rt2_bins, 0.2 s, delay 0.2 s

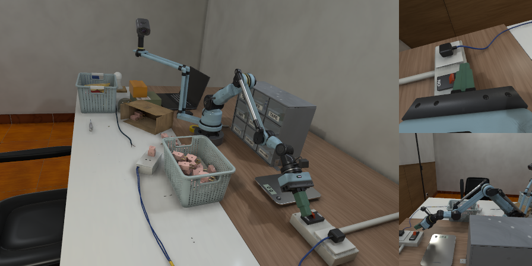R 428 493 79, 63 53 -57, 64 -77 0, 0. Camera 1154 367 598, -85 -31 -42, -39 91 13

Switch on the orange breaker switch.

0 124 133 128 128 128 128 255
